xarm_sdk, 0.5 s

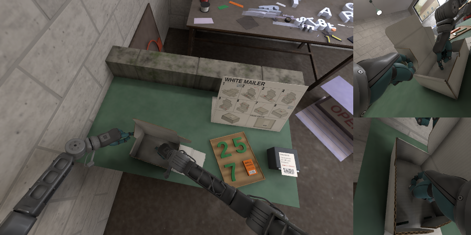R 376 47 872, -3 -1 -100, 79 61 -3, 0, tips 33 78 94, 29 109 121, 5 40 64, -10 38 59. L 460 241 977, 20 -37 -91, -42 80 -42, 0, tips 33 -78 95, 28 -110 121, 5 -40 64, -10 -38 59. Base. Head -5 66. Camera 220 -5 1737, 41 -4 -91, -9 -100 0
right.set_servo_cartesian([375.5, 47.0, 872.3, -178.4, -0.4, 127.7])
right.set_gripper_position(0)
right.move_thumb(32.9, 78.1, 94.5)
right.move_index(28.6, 109.4, 120.9)
right.move_middle(5.4, 40.4, 64.1)
right.move_ring(-10.2, 37.5, 58.9)
left.set_servo_cartesian([459.8, 240.6, 977.4, -154.9, 0.1, -152.5])
left.set_gripper_position(0)
left.move_thumb(32.9, -77.7, 94.7)
left.move_index(28.5, -110.2, 121.0)
left.move_middle(5.3, -39.7, 64.3)
left.move_ring(-9.9, -37.8, 58.8)
base.move(0.0, 0.0, 0.0)
head.move(-5.1, 66.0)

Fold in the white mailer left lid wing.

right.set_servo_cartesian([370.6, 42.7, 861.6, -175.3, 0.3, 127.7])
right.move_thumb(32.9, 78.1, 94.4)
right.move_index(29.1, 104.8, 122.6)
right.move_middle(4.9, 40.0, 63.9)
right.move_ring(-10.2, 37.5, 59.1)
left.set_servo_cartesian([459.7, 184.6, 970.4, -154.8, 0.0, -145.9])
left.move_thumb(32.7, -78.3, 94.2)
left.move_index(30.0, -110.7, 121.0)
left.move_middle(5.3, -39.8, 64.2)
left.move_ring(-10.0, -37.8, 59.1)
